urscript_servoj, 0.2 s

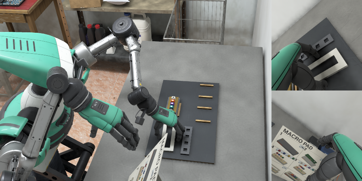R joints 138 54 -62 91 -92 114 -145, 469 -279 387, 0 0 -100, 100 0 0, 96, tips 15 -12 123, 21 106 124, 4 106 125, -13 107 122, -28 104 102. L joints 132 34 -115 115 67 -69 91, 540 62 23, 1 0 -100, -100 -7 -1, 62, tips 15 -9 124, 24 -85 125, 6 -85 125, -10 -40 66, -21 -39 60. Torso joints 146. Base. Camera 743 -859 1077, -25 72 -65, 97 24 -10
servoj([2.4044, 0.9483, -1.0862, 1.5842, -1.6100, 1.9968, -2.5224]) # right
rq_move(0) # right
set_thumb([0.015, -0.012, 0.123]) # right
set_index([0.021, 0.106, 0.124]) # right
set_middle([0.004, 0.106, 0.125]) # right
set_ring([-0.013, 0.107, 0.122]) # right
set_little([-0.028, 0.104, 0.102]) # right
servoj([2.3022, 0.6006, -2.0134, 2.0152, 1.1744, -1.2038, 1.5921]) # left
rq_move(91) # left
set_thumb([0.015, -0.009, 0.124]) # left
set_index([0.024, -0.085, 0.125]) # left
set_middle([0.006, -0.085, 0.125]) # left
set_ring([-0.010, -0.040, 0.066]) # left
set_little([-0.021, -0.039, 0.060]) # left
set_torso([0.146])
set_base([0.000, 0.000, 0.0000])

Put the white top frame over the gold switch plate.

rq_move(120) # left
set_thumb([0.015, -0.015, 0.124]) # left
set_index([0.024, -0.080, 0.125]) # left
set_middle([0.006, -0.080, 0.125]) # left
set_little([-0.021, -0.039, 0.059]) # left
